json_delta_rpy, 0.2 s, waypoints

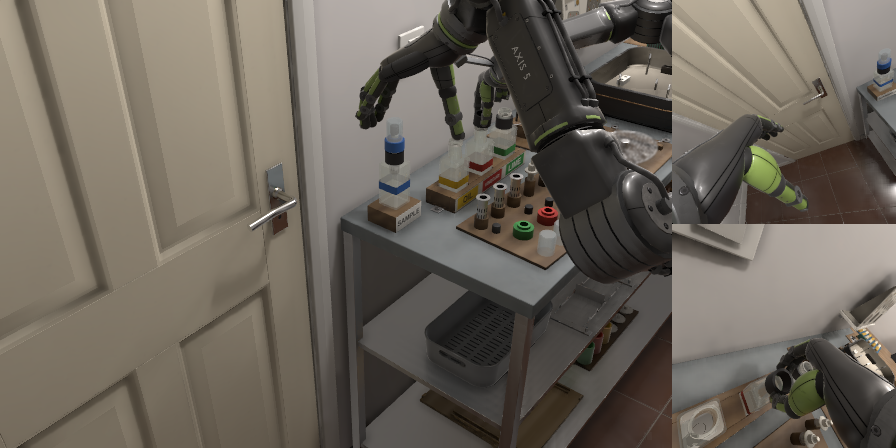R 592 -290 174, 11 -3 -99, 47 -88 8, 33, tips 15 23 124, 24 70 126, 6 72 125, -10 43 55, -22 42 51. L 463 339 442, 0 0 -100, -100 0 0, 96, tips 15 12 123, 21 -106 124, 4 -106 125, -13 -107 122, -28 -104 102. Base. Camera 104 1101 831, 45 -71 -54, -85 -52 -4

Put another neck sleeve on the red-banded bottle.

{"right": {"position": {"x": 2.1, "y": 0.0, "z": -0.9}, "rotation": {"roll": 0.3, "pitch": 0.6, "yaw": 0.0}, "grip": 0.19, "thumb": {"thumb_x": 0.6, "thumb_y": 11.5, "thumb_z": -2.6}, "index": {"index_x": -1.5, "index_y": -5.3, "index_z": -1.1}, "middle": {"middle_x": -0.1, "middle_y": -5.0, "middle_z": -1.5}, "ring": {"ring_x": -0.2, "ring_y": -0.6, "ring_z": 0.5}, "little": {"little_x": 0.7, "little_y": -0.8, "little_z": 0.8}}, "left": {"position": {"x": -0.3, "y": 0.0, "z": 0.2}}, "base": {"forward": -0.2, "left": -0.1, "turn_left": 0.0}}
